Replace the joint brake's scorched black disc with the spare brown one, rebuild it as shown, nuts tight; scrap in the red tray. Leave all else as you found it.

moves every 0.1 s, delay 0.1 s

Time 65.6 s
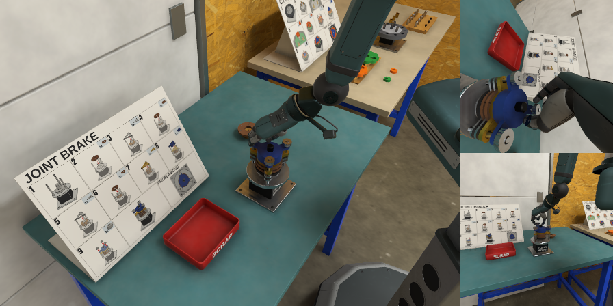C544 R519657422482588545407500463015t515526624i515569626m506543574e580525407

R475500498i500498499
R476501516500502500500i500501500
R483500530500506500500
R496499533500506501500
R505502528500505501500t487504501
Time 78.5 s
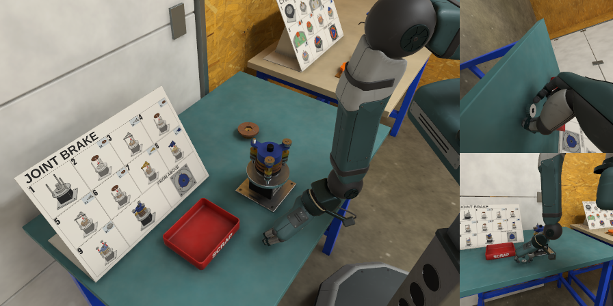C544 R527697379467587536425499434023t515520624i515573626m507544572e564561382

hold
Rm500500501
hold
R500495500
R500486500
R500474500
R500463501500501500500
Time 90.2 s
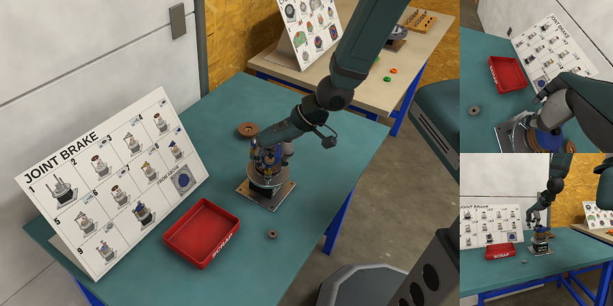C544 R522657402500600500400500509014t515526624i516566625m507544574e582522400

R487500526500506500500i499501500
R501500535500508500500
R514499530500507501500t494502500i500501500
R522500520500504501500t482505500
R523500506t484511499
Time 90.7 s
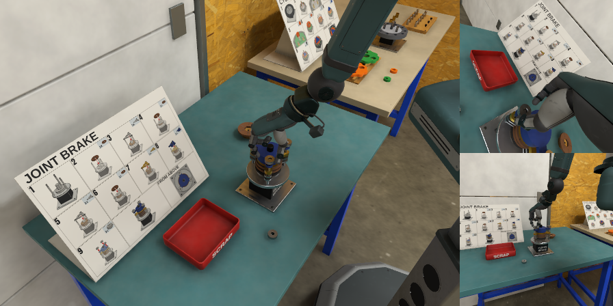C544 R524657414500600499402500520018t518523625i515567625m507544574e583522407

R522500490501498500500t496504499
R512499472501494500500t500501500
R500500464500491499500t502499500
R487501468500492499500
R481501478500495499500i503486498
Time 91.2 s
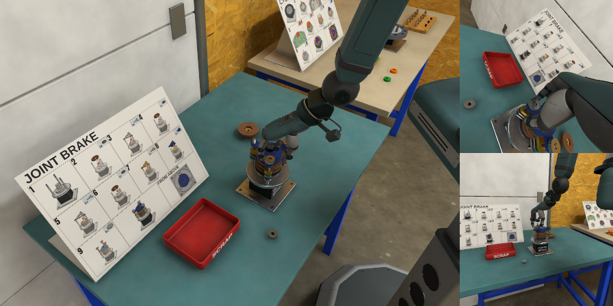C544 R527657404500600500401500511017t515526624i515573626m507544574e583521401

R476499495500499500500i501492499
R478500511499502500500i500499500
R488500526500506500500
R501500535500508500500
R513499530500507501500t494503500
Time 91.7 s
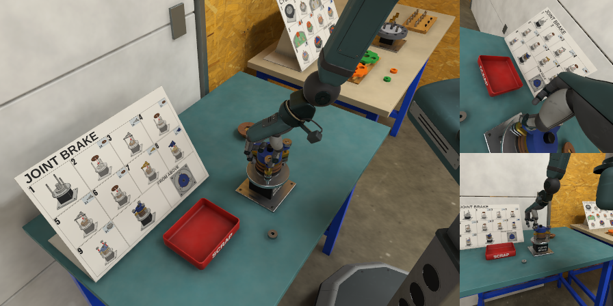C544 R520657409501600500401501516019t531521624i516567625m507544574e582523404

R521500520t487505500
R523500506t490511499
R523500490501498500500t494504499
R512499472500494500500t497501500
R500500464500491499500
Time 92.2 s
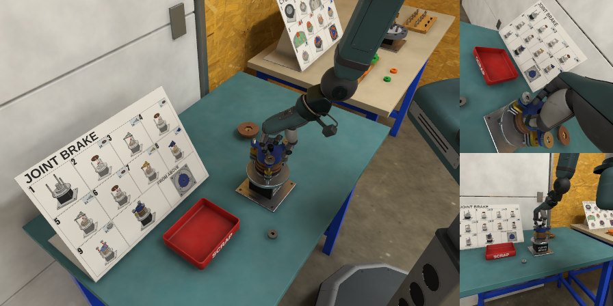C544 R529657410499600500401499516016t515526624i514570626m507544574e584520405

R487501469500492499500
R482501478500495499500i502488499
R486499490
R494500498i500499500
hold
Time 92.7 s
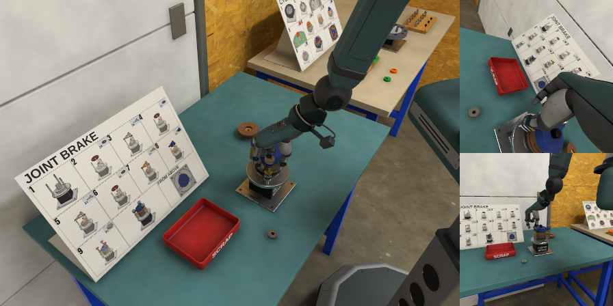C544 R523657402500600500400500509014t515526625i515567625m507544574e582522400

hold
Ri500501500
hold
R495500503
R486499508500502500500
